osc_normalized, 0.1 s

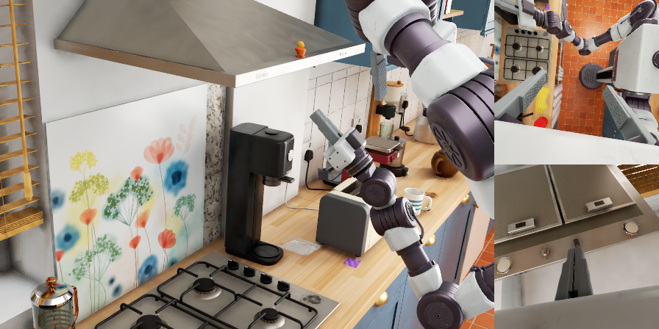R 658 -117 1568, 72 17 67, -11 99 -13, 0. L 366 116 1688, 1 -44 -90, -99 14 -7, 104. Camera 100 977 1899, 51 -78 -36, -82 -57 5

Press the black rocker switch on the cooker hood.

[0.013, 0.009, 0.019, 0.065, 0.011, 0.023, 0.99, 0.000, 0.003, 0.000, 0.000, 0.000, 0.000, -1.00]
